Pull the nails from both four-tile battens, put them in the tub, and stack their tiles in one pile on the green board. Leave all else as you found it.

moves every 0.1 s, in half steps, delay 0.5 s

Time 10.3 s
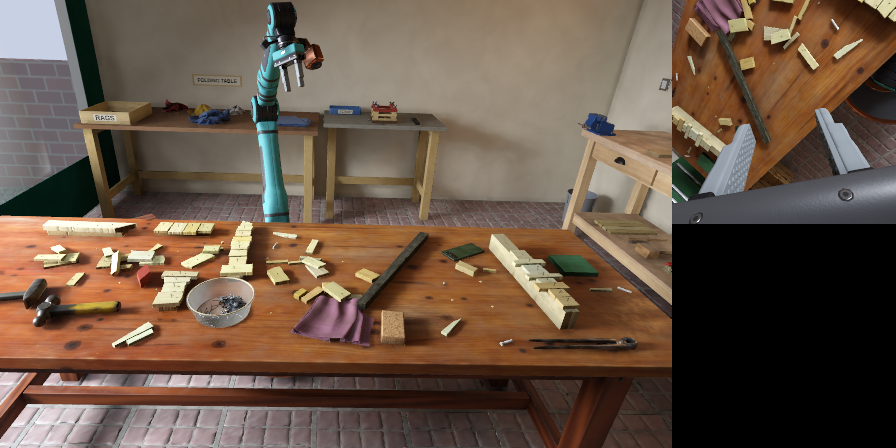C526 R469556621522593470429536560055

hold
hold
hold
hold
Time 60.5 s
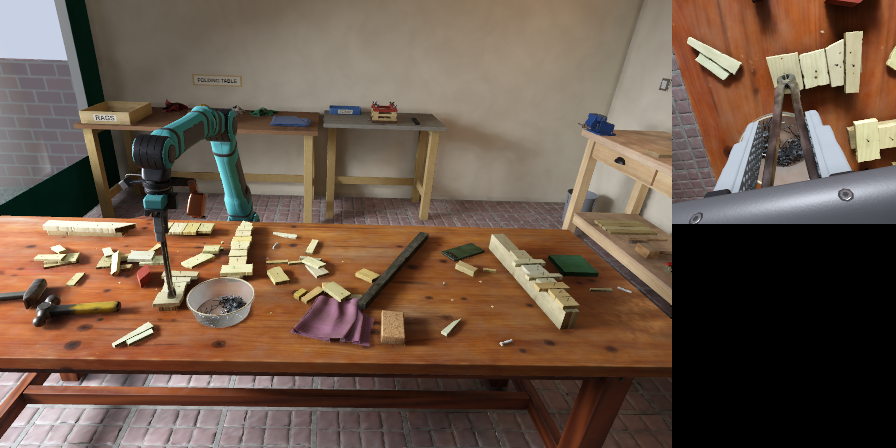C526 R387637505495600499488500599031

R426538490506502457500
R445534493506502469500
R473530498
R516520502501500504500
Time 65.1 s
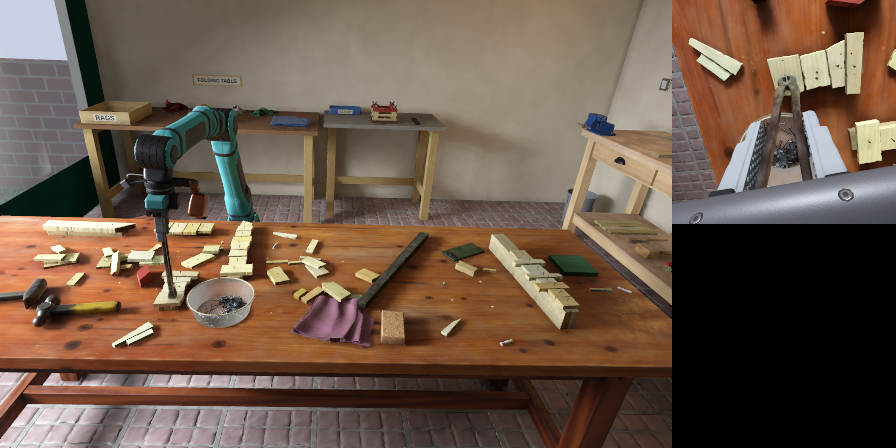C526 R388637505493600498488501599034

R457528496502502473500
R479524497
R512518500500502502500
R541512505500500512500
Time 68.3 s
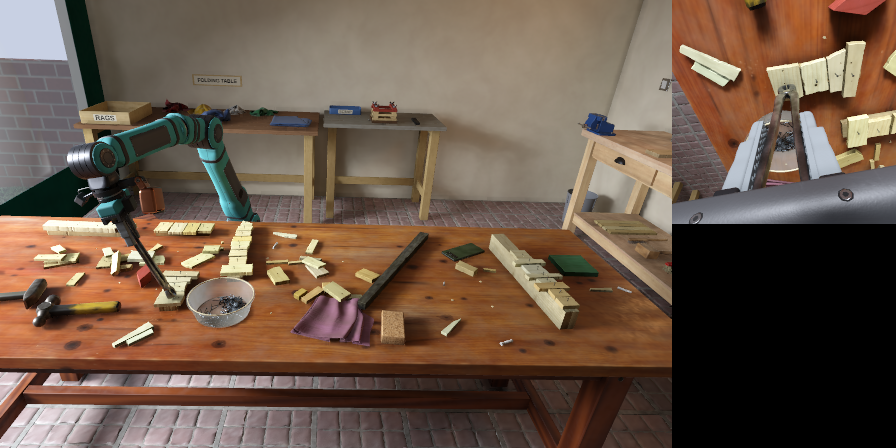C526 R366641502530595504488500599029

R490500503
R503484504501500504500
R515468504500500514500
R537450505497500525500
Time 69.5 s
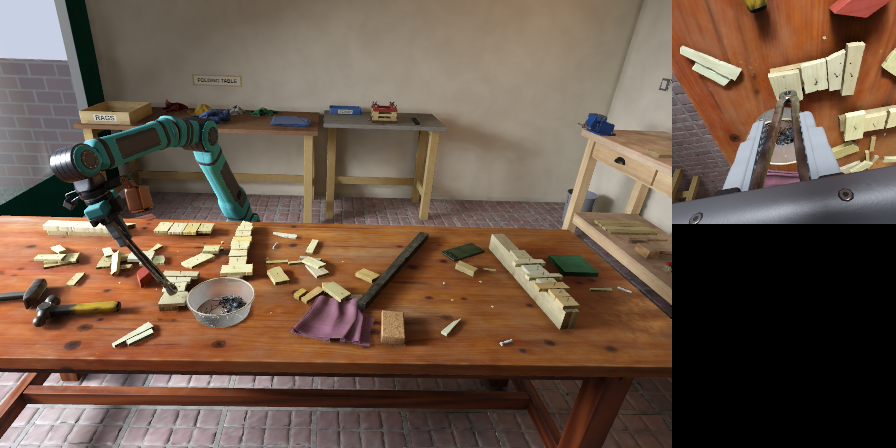C526 R366639502529596504488499599029

R570476511496500529500
R545484508
hold
hold
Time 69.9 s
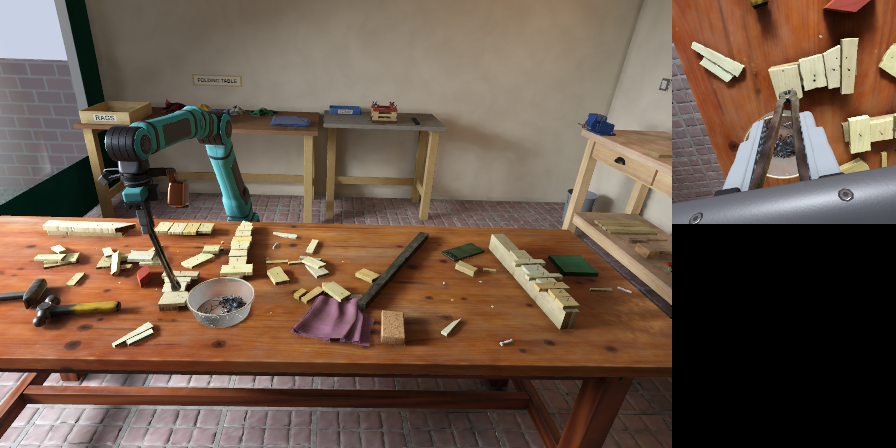C526 R382631504501600501488500599029

hold
hold
R493494537
R488496574
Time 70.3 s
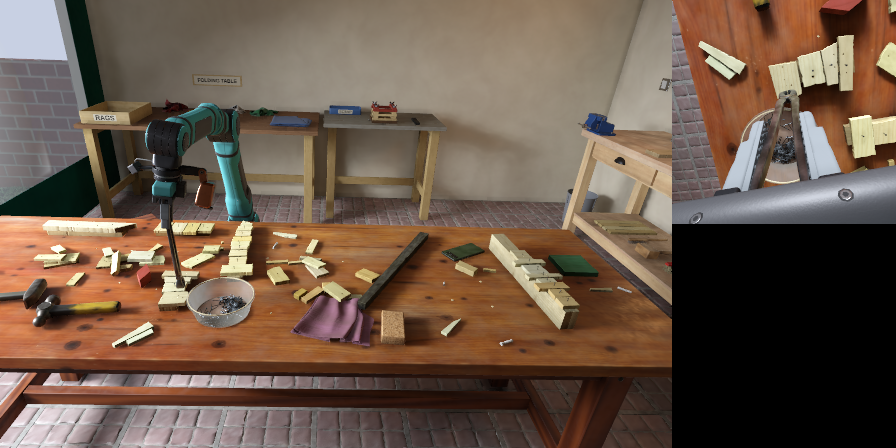C526 R392628505486599499488500599029

R482494607498500502500
R480492622
R480494622
R480496622
R480496622
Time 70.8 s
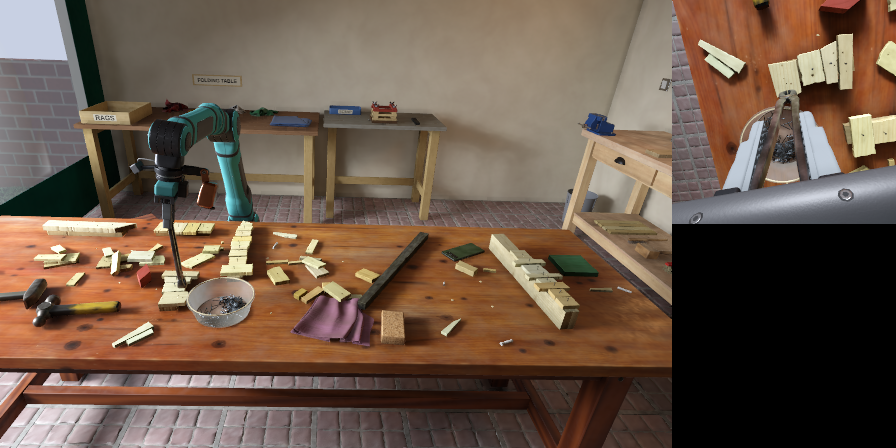C526 R393628505486599499488500599029

R480496624500500502500
R480496622
R480496622
R480496622
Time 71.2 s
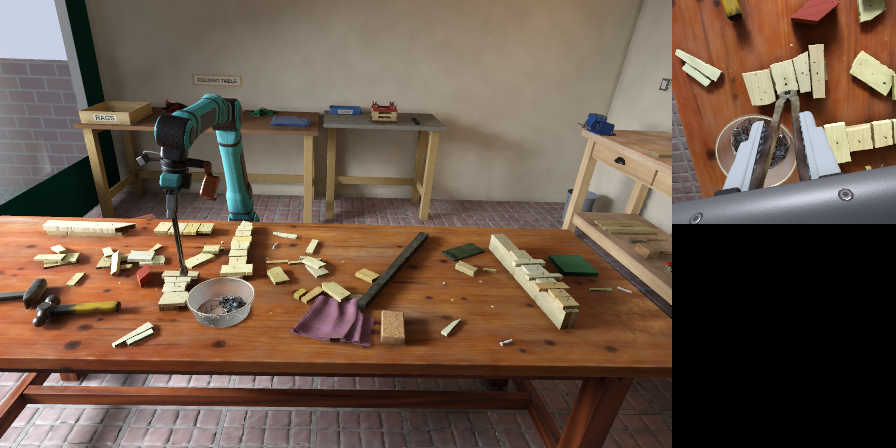C526 R390628522484599498488500599029

R480496622
R482500620
R481508614500500502500
R482522603
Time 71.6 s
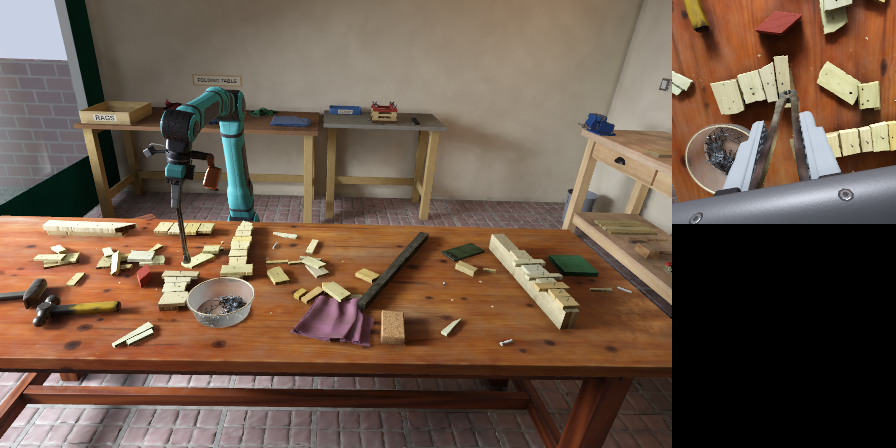C526 R386628541484599498488500599029

R484536591
R489546570
R494550547
R498550527
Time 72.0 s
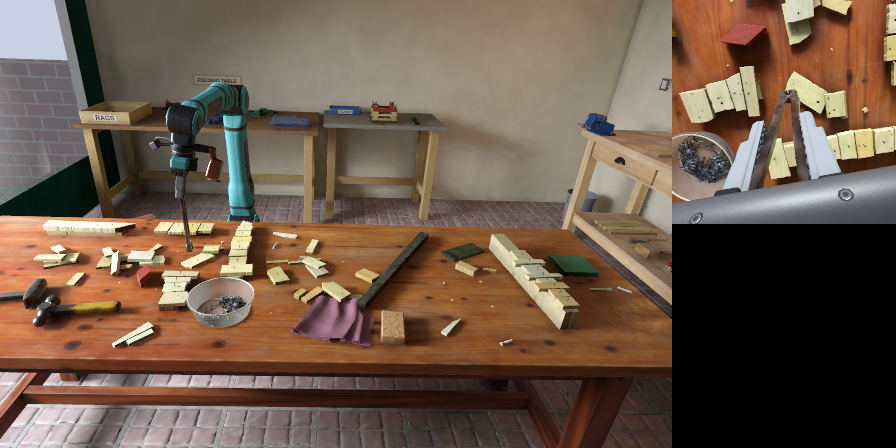C526 R383628559484599498487500599029

R498548512
R499538506
R501528504500502500510
R501518504498500500504
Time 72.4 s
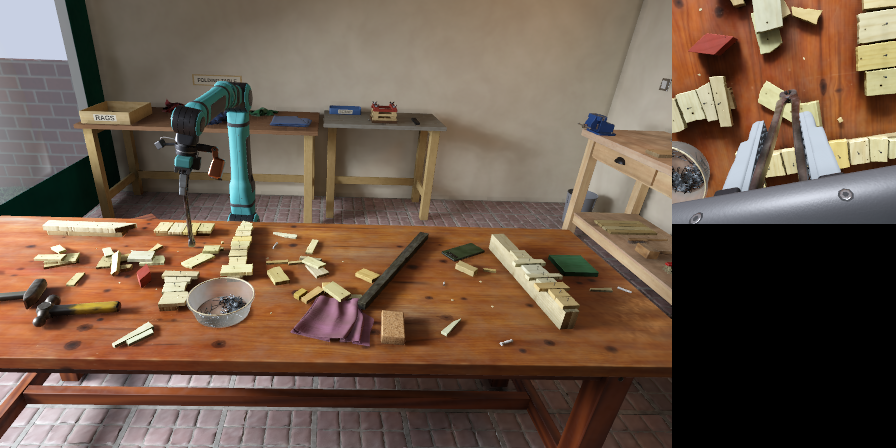C526 R380633574483598498487500599029

R501512504
R500510502500500500500
R500508502
R500510500501500504500
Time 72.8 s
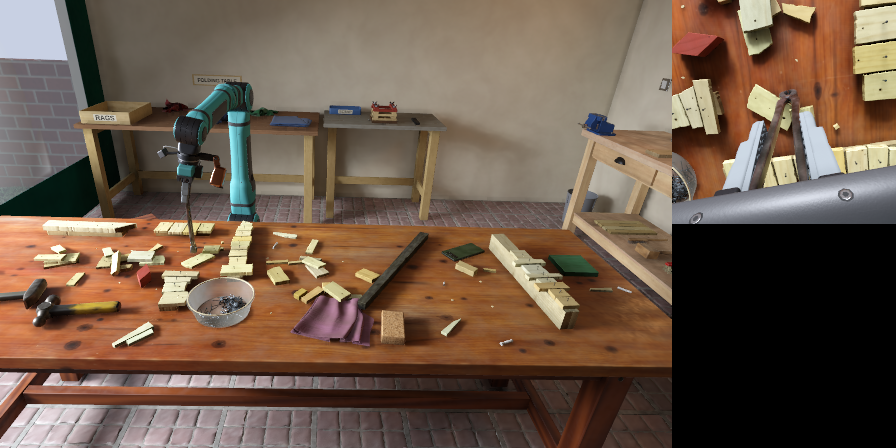C526 R380641577483598498488500599029

R500514502501500506537
R501514506513500506500
R499512510527500506540
R499512508541500507540
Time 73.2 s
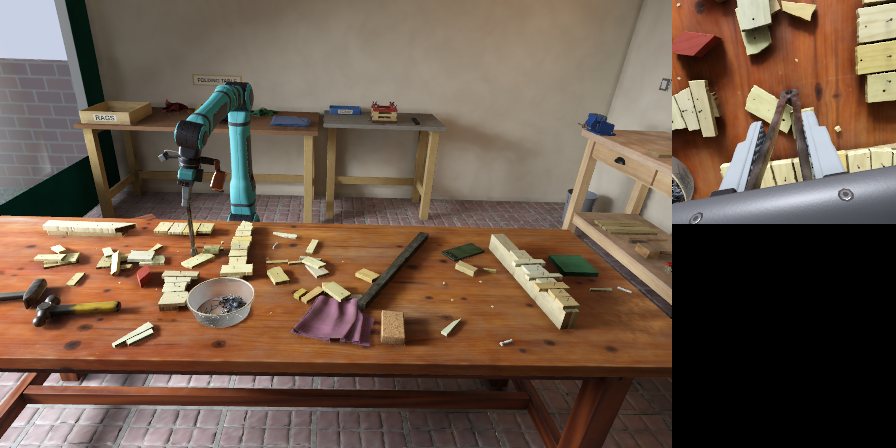C526 R380644577483598497488501599033

R500512500547500508526
R501516492551500507500
R502520486549500505500
R500528486539500505500
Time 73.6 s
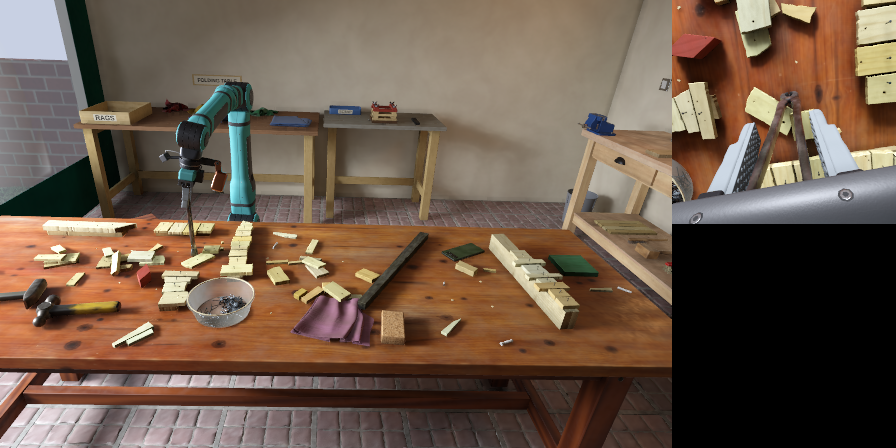C526 R380644578480598498488499599056

R499536492529500502500
R498538500
hold
hold
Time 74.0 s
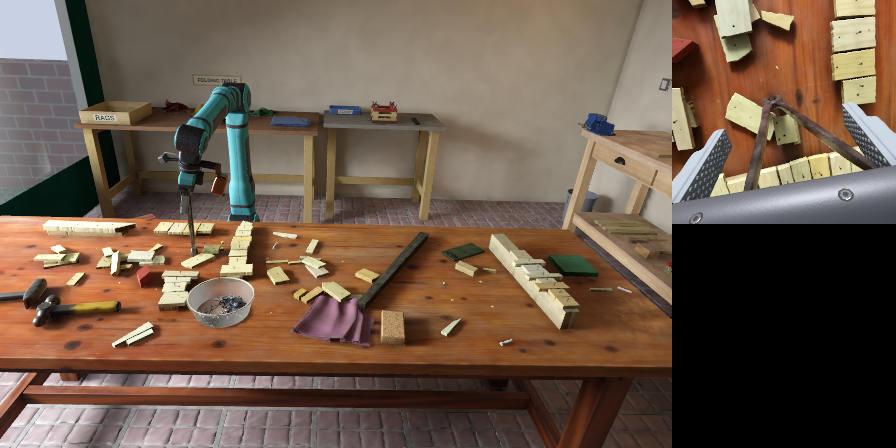C526 R380644577477596518489479597100

R496536513
R496526515502498502500
R495516521494498501500
R496514527488498500500
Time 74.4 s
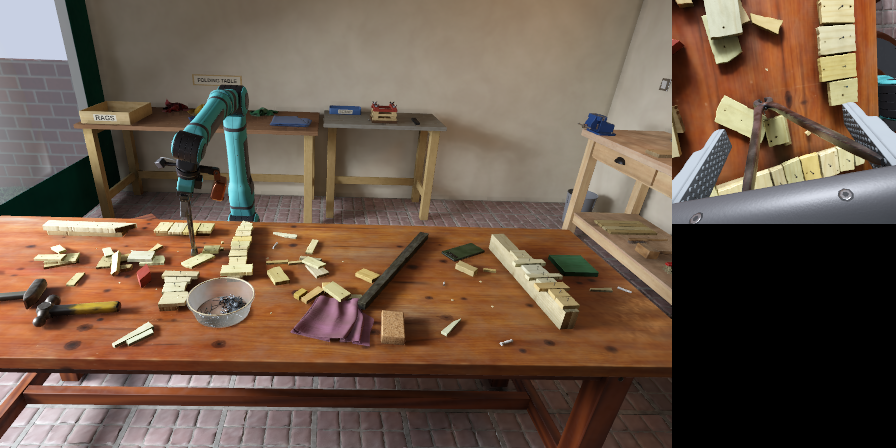C526 R381643574476592531489466593100

R494514531486500498500
R497514525490500497500
hold
R499512510500500500500
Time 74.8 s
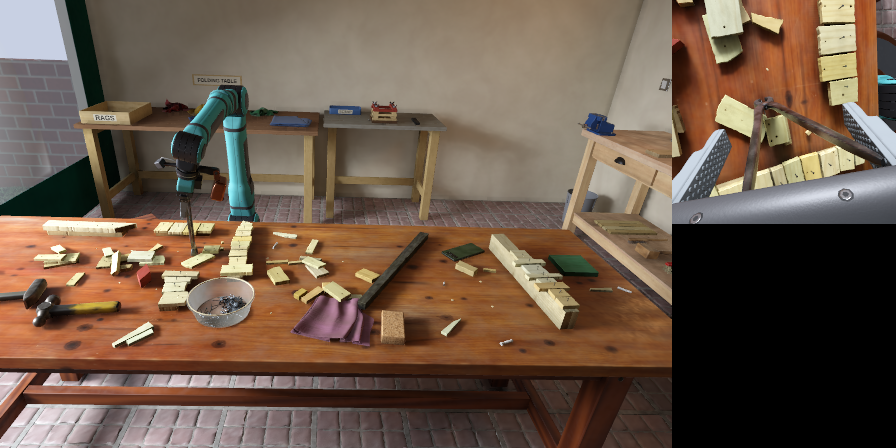C526 R381644574476592530489467594101

hold
R497512506
hold
hold
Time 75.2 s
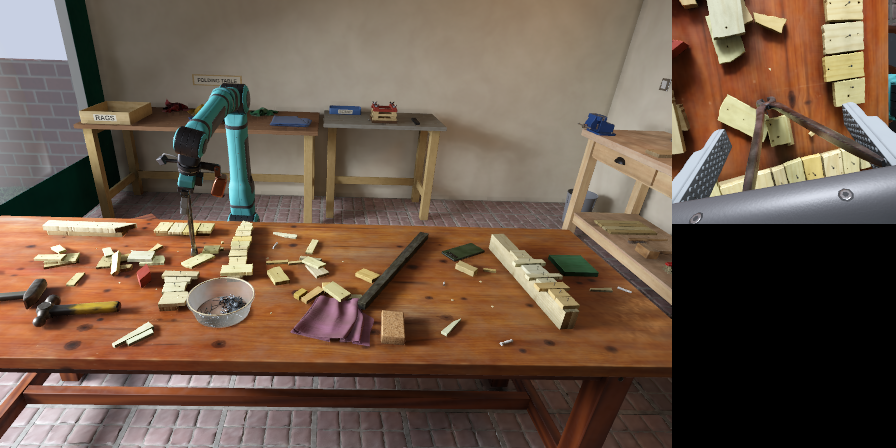C526 R380644578477595521488476596100

R497508506
R495504507504500501510
R495502507
hold
R499504504502500500500
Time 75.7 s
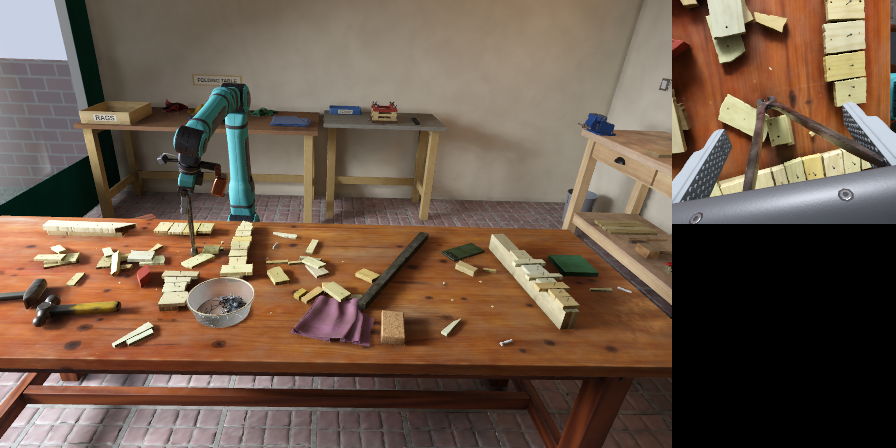C526 R380644578477595521488476596100

R498504502502494500500
R494504497498470498500
R487506492494442499500
R484508484487418496500
